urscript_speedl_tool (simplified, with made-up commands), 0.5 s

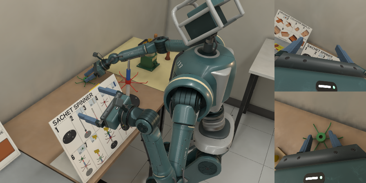R -265 973 1480, -80 59 -14, -17 0 99, 55. L -123 599 758, -87 7 49, 45 -29 85, 110. Base. Camera 1004, 3 58 81, 100 -5 0

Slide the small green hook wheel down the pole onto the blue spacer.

right: speedl(in_tool([-0.010, 0.000, 0.014, 0.00, 0.00, 0.00]), a=5)
right: rq_move(255)
left: speedl(in_tool([0.000, 0.000, 0.000, 0.00, 0.00, 0.00]), a=5)
left: rq_move(0)
set_base([0.000, 0.000, 0.000])
